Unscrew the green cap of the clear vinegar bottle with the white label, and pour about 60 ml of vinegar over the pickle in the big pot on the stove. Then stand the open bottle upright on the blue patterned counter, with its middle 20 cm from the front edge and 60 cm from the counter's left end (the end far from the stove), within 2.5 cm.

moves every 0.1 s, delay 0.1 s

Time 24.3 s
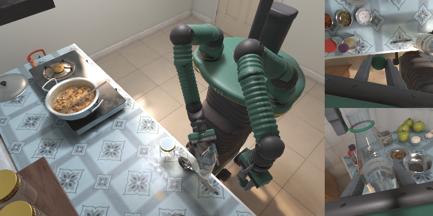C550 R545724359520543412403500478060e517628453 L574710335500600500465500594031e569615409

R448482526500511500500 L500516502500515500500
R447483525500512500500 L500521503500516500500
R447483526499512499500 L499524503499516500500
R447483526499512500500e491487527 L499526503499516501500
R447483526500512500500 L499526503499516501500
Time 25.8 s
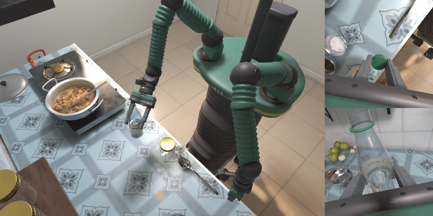C550 R462706399466543416408500538060e508609489 L572751337500600500550500586031e567628395

R448493527500511500500 L500526502500515500500
R448493527499511500500e490507513 L500525502500513501500
R450494527498512499500e489509513 L500525502500510501500
R453494525496512497500 L501524501499507500500
R457494522493511495500 L500522501499504500500
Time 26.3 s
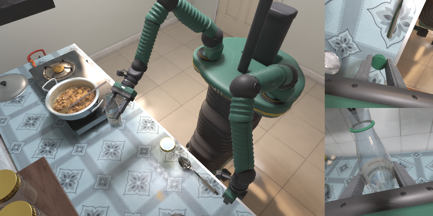C550 R437704411452542423416501554060e504612495 L572764338500600501568499573031e567636389

R460495521490511494500 L501522501
R463496520487511493500 L501522501
R464496519486510492500 L501521500
R465496519486510491500 L501519500
R465496519486510491500 L501516500
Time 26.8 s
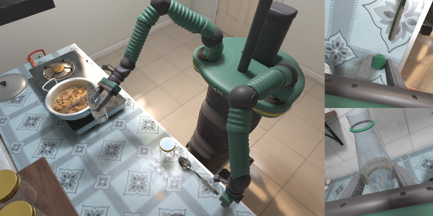C550 R413703422441534427431525567060e496620503 L571778338501600500570500571031e567645385

R466496519485511491500 L501513501
R465496519485511491500 L502511500
R465495519486511491500 L502508500
R465496519486510491500 L501506500
R466496519485510491500 L501504501
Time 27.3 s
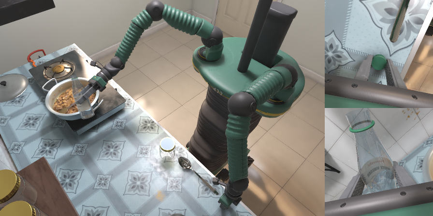C550 R393702432433527431451554568060e490631511 L571784338500600500570500571031e568651382

R466497519485511491500 L501502501
R469498517486510491500
R473500516487509491500
R480504513487508491500
R486508510487506491500
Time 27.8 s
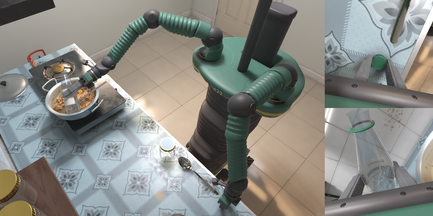C550 R377703440426522436471575560060e485643515 L571786338500600500570500571031e568652382

R492511507487505490500 L502499500
R495513507487504490500
R498513505489503491500
R499511504491503493500
R500507503493502495500
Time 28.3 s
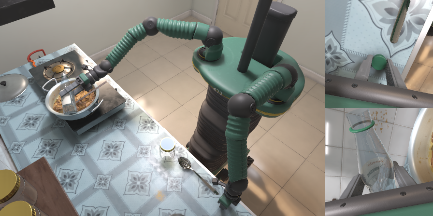C550 R371711444424521438491590542060e484655517 L571786338500600500570500571031e568652382

R501503502495501497500
hold
hold
hold
R502497500
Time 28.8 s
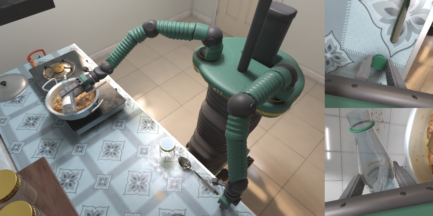C550 R371713445424521438495593537060e483658517 L571786338500600500570500571031e568652382

hold
R503497500499500499500 L502499499
L503499499
hold
hold
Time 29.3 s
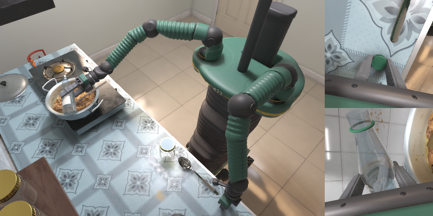C550 R371713445424521438496593536060e483658517 L571786338500600500570500571031e568652381

R502497500 L501499500
hold
L501499500500500500524
R503497500498501499500
R503498500497501498500
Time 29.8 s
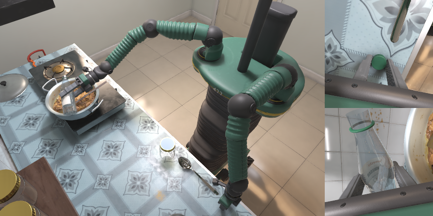C550 R371713445424521438496593536060e483658517 L571786338501600500570500571034e568652381

R503499500495501497500
R503499499493502495500
R503500499492503494500 L502497500
R503500499491503493500 L502492500e497498504
R503500500491502494500 L502485500
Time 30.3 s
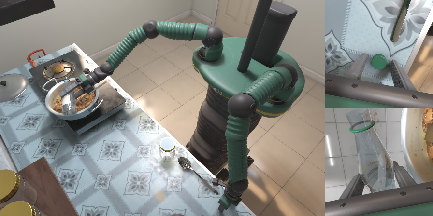C550 R371714445424521438504596527060e483659518 L571786338501600500570500571055e568652382

R503499500492502494500 L501476501
R502498500493502495500 L501466500
R503498499494502495500 L502459500
R503498500494501496500 L502455500
R503497500495501496500 L502453501
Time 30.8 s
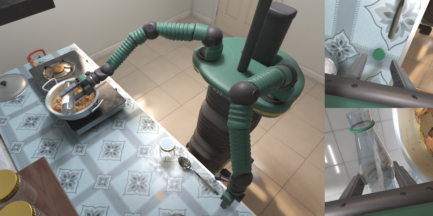C550 R371715445424521439516598513060e483661519 L571770338500600499570500571055e567641386

R502497500495501496500 L502453501501500500500
R502496500496501497500 L502453500e501475518
R503497500497501498500 L502453499
L502453500
L501453500
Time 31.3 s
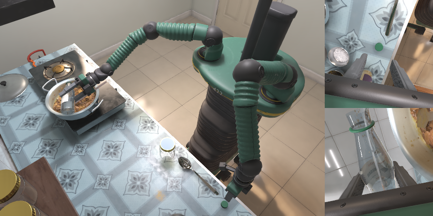C550 R371715445424521438522597506060e483662519 L572745338500600500570500571055e569625395

L504454500
L508456500
L515460501
L523465501
L530469502e513484508
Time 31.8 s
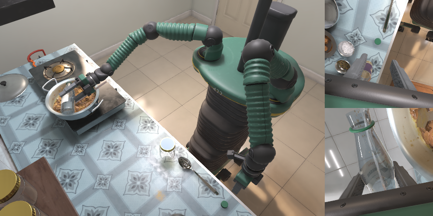C550 R371716445424521438522597505060e483662519 L574725338500600500570500571055e575612403

L537473502
L538476503
L536479502
L529483502
L520488501
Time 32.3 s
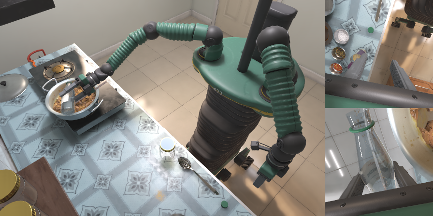C550 R371715445424521438522597506060e483662519 L592710339500600500570500571055e585603406

L512493500
L506497500
hold
L502499500
hold
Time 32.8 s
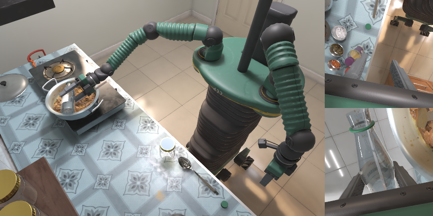C550 R371715445424521438522597506060e483662519 L596708340500600500570500571055e587601407

hold
hold
hold
R502497500500500501500
R502497500502500502500
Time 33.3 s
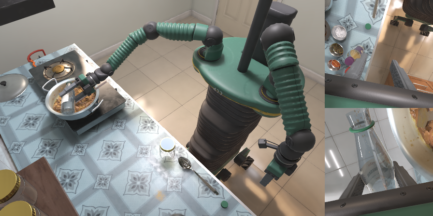C550 R371715445424521438522597506060e483662519 L596708340500600500570500571055e587601407

R502497500504499503500
R503496500506498505500
R503497500507498506500
R502497499508498506500
R502497499507498506500
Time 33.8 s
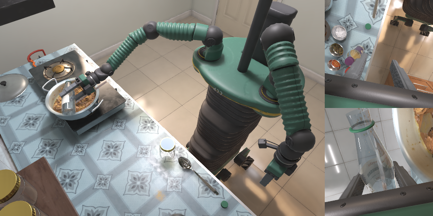C550 R371715445424521439514598515060e483662519 L596708340500600500570500571055e587601407

R502497500504499504500
R503497500502499502500
hold
R502497500500500501500
R502497500
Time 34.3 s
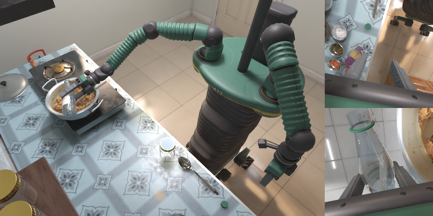C550 R371715445424521438509597522060e483661518 L596708340500600500570500571055e587601407

hold
hold
hold
hold
hold
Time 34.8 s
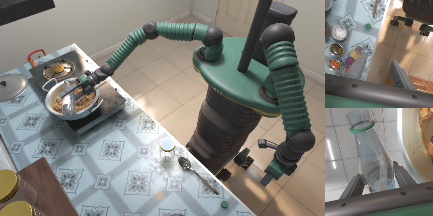C550 R371715445424520438509597522060e483661518 L596708340500600500570500571055e587601407

hold
hold
hold
hold
hold
